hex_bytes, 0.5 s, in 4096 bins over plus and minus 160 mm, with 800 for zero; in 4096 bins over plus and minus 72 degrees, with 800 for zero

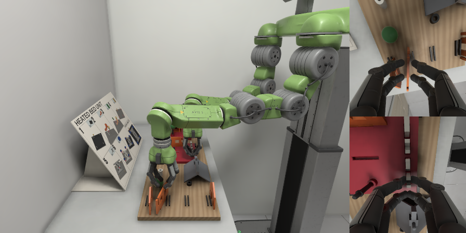R 83 520 955, 0 100 0, 100 0 -1, 2, tips 18 -7 147, 18 11 147, -18 4 146, -18 -6 145. L -45 479 661, 0 100 0, 96 0 -28, 13, tips 18 15 147, 18 -15 147, -18 -15 147, -18 14 147. Base. Camera 582, 0 33 95, 100 1 0

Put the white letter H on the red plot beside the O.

80580988D800800800FFF800800800800800800800800800800800800800800800800800800E60800800800800800800800800800800800800800800800
